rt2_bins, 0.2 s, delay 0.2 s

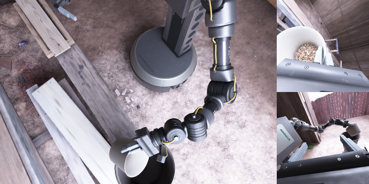R 490 -23 638, -35 93 -13, 94 34 -5, 110. L 671 499 450, 92 -25 -31, 5 -71 71, 8. Camera 641 559 1293, -17 -26 -95, -81 58 -1

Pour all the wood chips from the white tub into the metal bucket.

0 128 128 128 128 128 128 0 124 151 128 100 120 136 241
